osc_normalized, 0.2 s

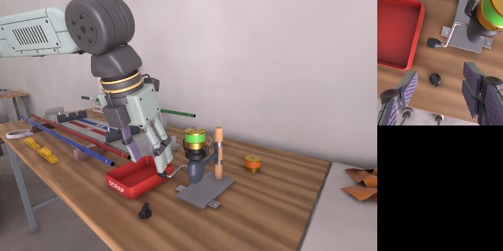R 622 -92 133, 30 3 -95, 11 -99 1, 60. Camera 345 -373 309, 80 53 -28, 54 -84 -3

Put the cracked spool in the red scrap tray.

[0.149, -0.086, 0.244, -0.008, -0.291, -0.361, 0.00]
